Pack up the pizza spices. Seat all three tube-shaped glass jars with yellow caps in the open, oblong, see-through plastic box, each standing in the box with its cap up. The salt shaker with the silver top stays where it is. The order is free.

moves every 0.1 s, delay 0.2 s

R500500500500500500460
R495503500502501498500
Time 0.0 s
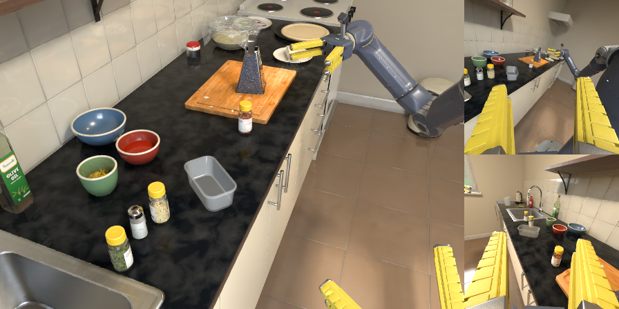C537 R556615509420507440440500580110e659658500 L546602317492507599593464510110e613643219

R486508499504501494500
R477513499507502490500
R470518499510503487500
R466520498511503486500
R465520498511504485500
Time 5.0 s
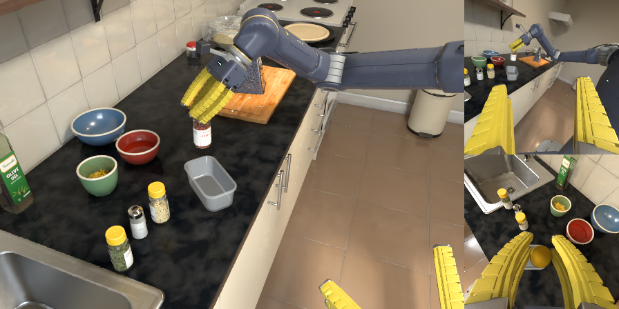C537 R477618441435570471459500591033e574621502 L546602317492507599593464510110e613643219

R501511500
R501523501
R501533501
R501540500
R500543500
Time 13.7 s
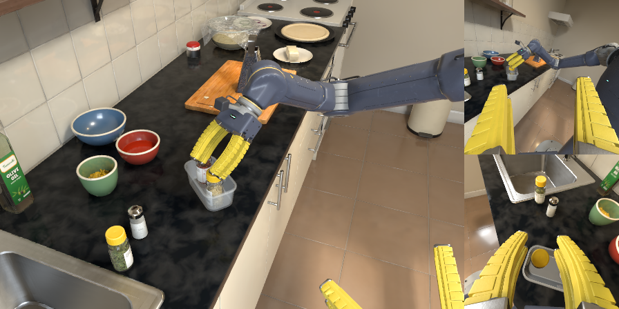C537 R483637415442566452436500577055e574637492 L546602317492507599593464510110e613643219

R464503465501498500500
R464504465500498500500
R464504465
R464504466500499500500e474496458
R464505466501498500500
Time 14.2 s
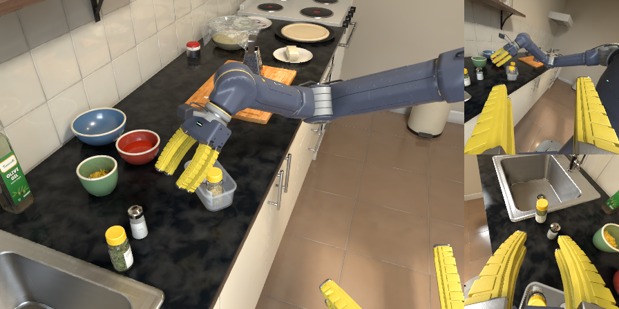C537 R464636397445566450433501574056e557634473 L546602317492507599593464510110e613643219

R466505467
R473503474
R481502482500500500500
R490502492
R497501498500500501500
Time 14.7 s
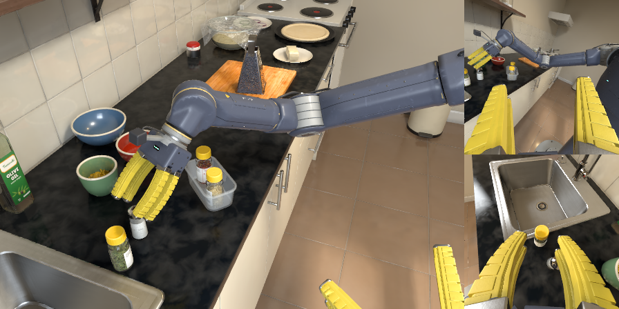C537 R447637381446567449431500573056e545629454 L546602317492507599593464510110e613643219

hold
hold
hold
R495506495500500500496
R490513490
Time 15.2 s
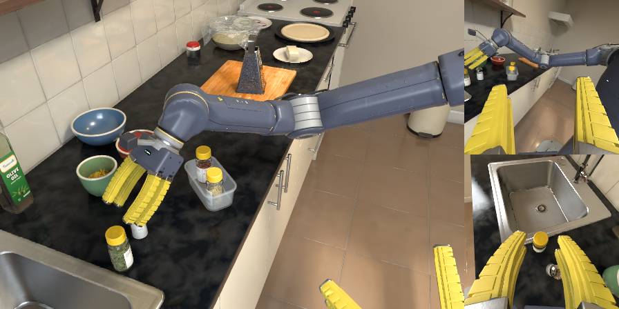C537 R445638379446567449431500572056e545629453 L546602317492507599593464510110e613643219

R487518487
R486518487500501500500
R487515488e495496487
R490512490500501500472e496495491
R495506496500500500500
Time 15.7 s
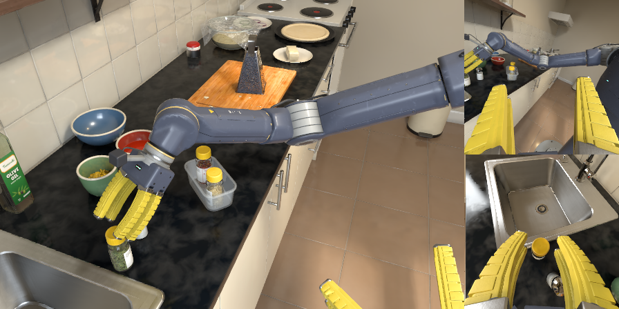C537 R439646373447567449431501573052e543629444 L546602317492507599593464510110e613643219

hold
hold
R500500500
hold
hold
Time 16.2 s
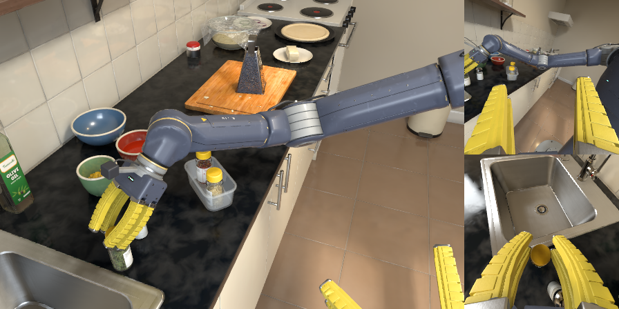C537 R437648372447567449431501573035e542628443 L546602317492507599593464510110e613643219

R500487500
R500472500
R501456501
R503450504500499500500
R509449511500496500500
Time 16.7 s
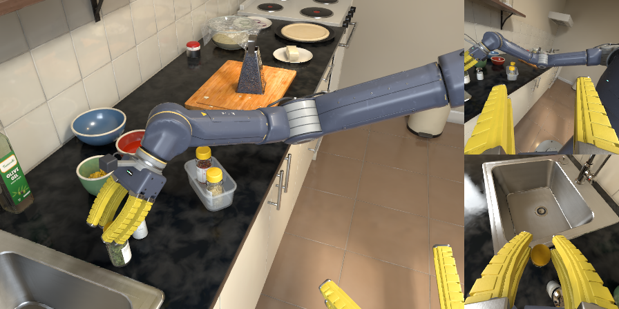C537 R438637372446567449431501573035e540623444 L546602317492507599593464510110e613643219

R516455520500494500500e499480524
R523467531500491500500e506490534
R530481537500489500500
R534492541500488500500
R535498543500487499500
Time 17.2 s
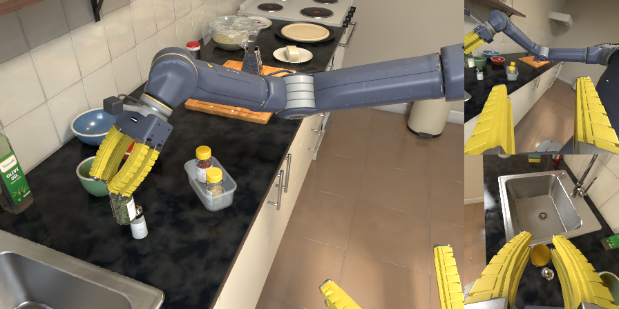C537 R446617382451567444424500565035e541614460 L546602317492507599593464510110e613643219

R535502543500487499500
R535502543499487500500
R535502543499487499500
R534502543500488499500e525500536
R535502543500488500500e526499534
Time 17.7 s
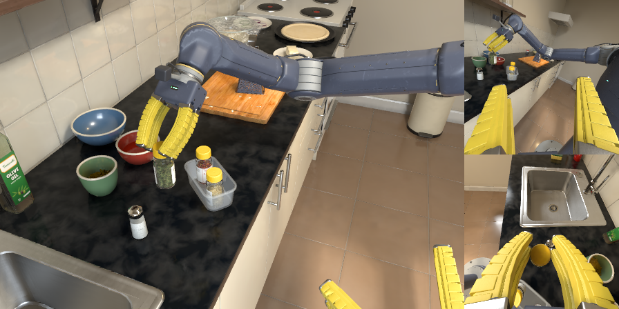C537 R466616405465567434411500547035e554615484 L546602317492507599593464510110e613643219

R534502542500488500500e526497533
R526502533500490499500
R517501521500493499500
R510501512
R505501507500498500500
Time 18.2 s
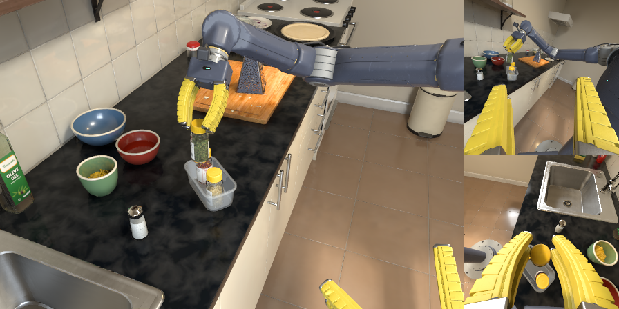C537 R483617426480567428404500527035e567614499 L546602317492507599593464510110e613643219

hold
hold
hold
hold
R500510500
R501520500
